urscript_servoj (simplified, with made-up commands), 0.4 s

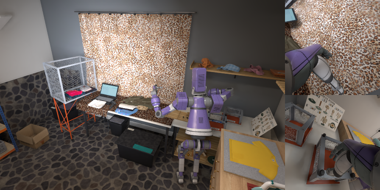R joints 135 53 -119 124 -78 107 21, 344 -275 202, 0 -2 -100, -67 -74 1, 33, tips 15 23 124, 24 71 125, 6 71 126, -10 40 66. L joints 41 41 32 106 73 -51 65, 560 412 423, 67 -74 -2, -74 -67 0, 96, tips 15 12 123, 21 -106 124, 4 -106 125, -13 -107 122. Torso joints 399. Base. Camera -1641 557 1340, 90 4 -43, 4 -100 1
right: servoj([2.3579, 0.9267, -2.0752, 2.1671, -1.3676, 1.8754, 0.3623])
right: rq_move(168)
right: set_thumb([0.015, 0.023, 0.124])
right: set_index([0.024, 0.071, 0.125])
right: set_middle([0.006, 0.071, 0.126])
right: set_ring([-0.010, 0.040, 0.066])
left: servoj([0.7120, 0.7190, 0.5499, 1.8567, 1.2762, -0.8953, 1.1409])
left: rq_move(0)
left: set_thumb([0.015, 0.012, 0.123])
left: set_index([0.021, -0.106, 0.124])
left: set_middle([0.004, -0.106, 0.125])
left: set_ring([-0.013, -0.107, 0.122])
set_torso([0.399])
set_base([0.000, 0.000, 0.0000])

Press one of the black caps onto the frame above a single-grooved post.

right: servoj([2.2181, 0.6445, -2.0047, 1.9980, -1.1084, 1.6364, 0.8325])
right: rq_move(167)
left: servoj([0.7107, 0.7175, 0.5507, 1.8559, 1.2782, -0.8952, 1.1379])
